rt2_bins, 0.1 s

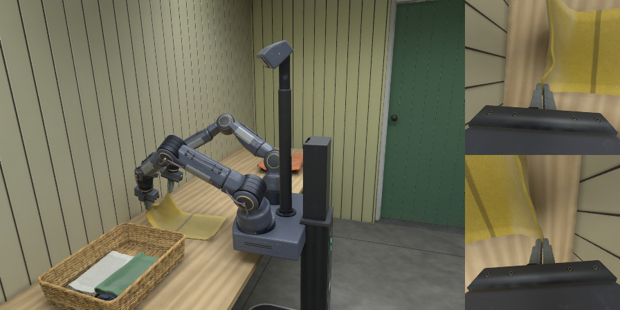R 654 -133 936, 25 0 -97, 97 0 25, 2. L 647 79 927, 23 -26 -94, -97 0 -24, 3. Base. Camera -350 1312 1612, 38 -88 -28, -92 -38 -5

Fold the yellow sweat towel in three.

0 132 128 125 128 127 128 255 132 128 124 129 127 128 247 128 128 128
